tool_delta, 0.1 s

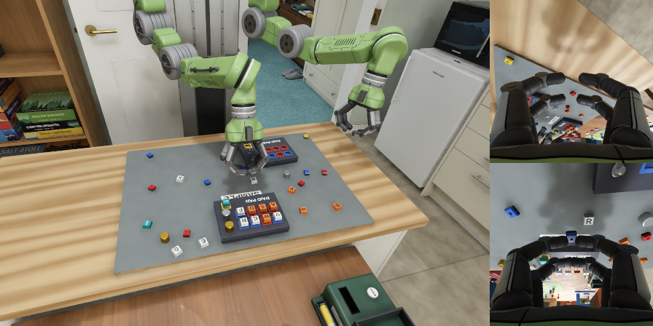R 23 481 555, 7 95 -31, 97 1 26, 9, tips 18 -11 131, 18 13 131, -18 6 130, -18 -5 130. L 342 447 718, -17 97 -17, 70 0 -72, 17, tips 18 17 131, 18 -16 130, -18 -16 130, -18 16 130. Base. Camera 546, 3 63 78, 100 -4 0

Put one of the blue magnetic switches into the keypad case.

R525557490499501498491t500508494i500485491m500488491r500514491 L500500500t500500500i500500500m500500500r500500500 B500500500
